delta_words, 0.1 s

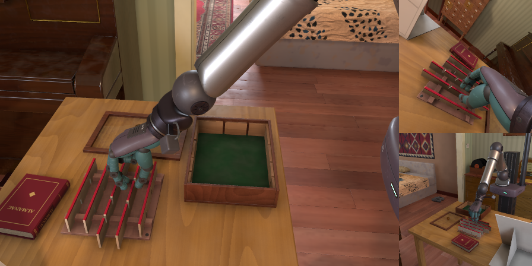R -128 528 560, -5 100 0, -100 -5 8, 13, tips 15 33 124, 24 61 126, 6 61 125, -10 40 67, -21 39 60. Camera 589, 1 59 81, 100 -1 0

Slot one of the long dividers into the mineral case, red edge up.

R down 17 near 1 open 1t500499500i500500500m500500500r500500500l500500499
